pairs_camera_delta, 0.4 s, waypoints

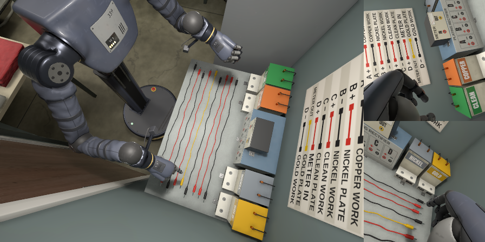R -56 188 725, 5 26 97, 88 45 -16, 72, tips 15 -12 123, 15 106 124, 6 44 74, -10 40 66, -21 39 60. L 223 -275 708, 79 -15 59, -36 -90 26, 11, tips 15 -28 125, 16 -64 125, 6 -44 74, -10 -40 66, -21 -39 60. Base. Camera 975, -5 -26 -97

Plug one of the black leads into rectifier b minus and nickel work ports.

R: position x=+5 y=+26 z=+95 grip=-1 thumb thumb_x=+0 thumb_y=+0 thumb_z=+0 index index_x=+0 index_y=+0 index_z=+0 middle middle_x=+0 middle_y=+0 middle_z=+0 ring ring_x=+0 ring_y=+0 ring_z=+0 little little_x=+0 little_y=+0 little_z=+0 | L: position x=+5 y=+25 z=+96 rotation rx=+0.0 ry=+0.0 rz=+0.0 grip=-1 index index_x=+0 index_y=-1 index_z=+0 middle middle_x=+0 middle_y=+0 middle_z=+0 ring ring_x=+0 ring_y=+0 ring_z=+0 little little_x=+0 little_y=+0 little_z=+0 | base forward=+0 left=+0 turn_left=+0.0
